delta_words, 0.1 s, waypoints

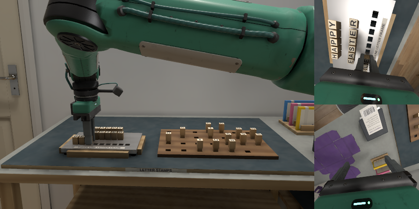R 620 74 780, 0 100 0, -95 0 30, 110. L -203 269 738, 1 100 0, -6 0 -100, 16. Base. Camera 320, 0 22 98, 100 1 0

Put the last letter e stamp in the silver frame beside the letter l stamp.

R right 0 L right 0 tipaway 0 open 13 B500500500
